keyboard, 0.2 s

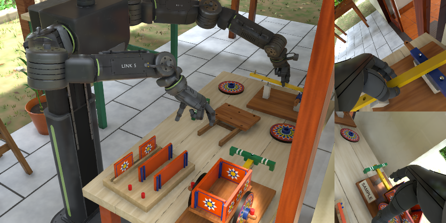R 77 620 927, 0 100 0, 99 0 -15, 81, tips 13 -11 103, 20 89 104, 5 90 105, -9 33 56, -18 32 50. L 492 763 1417, 8 97 -24, -50 -17 -85, 15, tips 13 -23 104, 20 -50 106, 5 -51 105, -8 -35 52, -18 -33 47. Base. Camera 872, 0 54 84, 100 0 0

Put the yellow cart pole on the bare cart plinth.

L> f2 w1 x15
